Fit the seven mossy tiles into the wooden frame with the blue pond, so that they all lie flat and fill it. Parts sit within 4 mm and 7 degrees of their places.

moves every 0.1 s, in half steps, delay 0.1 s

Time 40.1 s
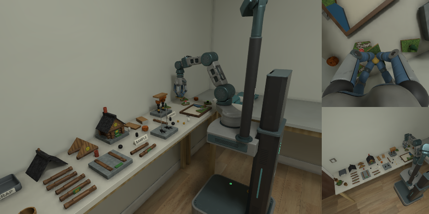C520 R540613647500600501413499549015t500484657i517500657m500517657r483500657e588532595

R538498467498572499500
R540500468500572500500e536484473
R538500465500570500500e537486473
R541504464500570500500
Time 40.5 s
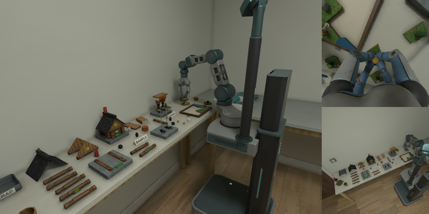C520 R548613640500600500448500586015t500484657i517500657m500517657r483500657e595528589

R543508463498570499500
R546516461498570499500
R549524458498570499500
R544536461500556500500
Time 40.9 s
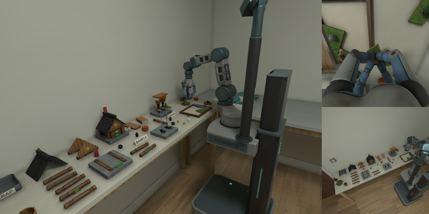C520 R557615633500600500496500600014t500484657i517500657m500517657r483500657e603525582

R532546471500532500500
R518546485500512500500
R508534495
R501518498
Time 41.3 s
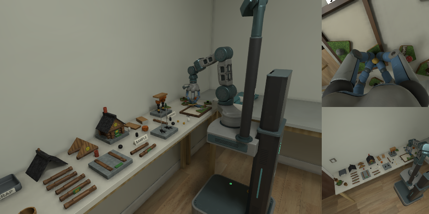C520 R564623626500600500523500597014t500484657i517500657m500517657r483500657e607524579

hold
R500502500
hold
R500500500
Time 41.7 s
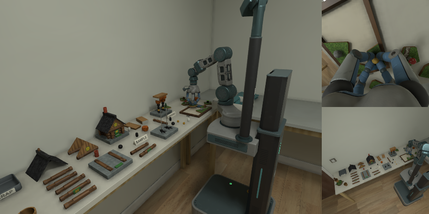C520 R564626626500600500523500597014t500484657i517500657m500517657r483500657e606524579

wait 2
R500502500
R501504496501500498500
R501508496
R501510498
